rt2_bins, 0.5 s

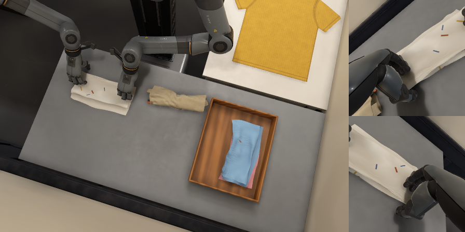R 362 -184 22, -8 7 -99, 100 -4 -8, 50, tips 17 13 124, 27 80 125, 6 80 124, -16 80 121. L 368 20 22, -8 -7 -99, -100 3 8, 50, tips 17 -14 123, 27 -80 125, 6 -80 125, -16 -80 121. Base. Camera 663 338 1165, -19 -6 -98, -28 96 0

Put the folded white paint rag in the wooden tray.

0 128 128 128 128 128 128 122 128 128 128 128 128 128 128 128 128 128 128 128 128 128 128 128 128 128 124 128 128 128 128 128 128 128 128 128 128 128 128 121 128 128
